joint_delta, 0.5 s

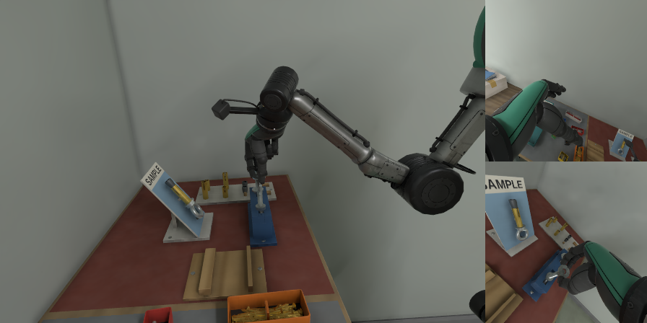R joints 27 3 4 108 -39 -114 53, 469 -358 151, 0 -1 -100, 19 -98 1, 23, tips 15 29 124, 24 67 125, 6 67 125, -10 42 56, -22 42 51. L joints 100 52 -38 131 71 -102 117, 393 118 569, 49 -63 -60, -82 -56 -8, 96, tips 15 12 123, 21 -106 124, 4 -106 125, -13 -107 122, -28 -104 102. Torso joints 308. Base. Camera 532 255 398, -4 -94 -33, -100 7 -7

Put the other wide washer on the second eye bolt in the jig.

R494498501497501508505485t501508498i499496499m500497499r500500500l501500500 B500500500
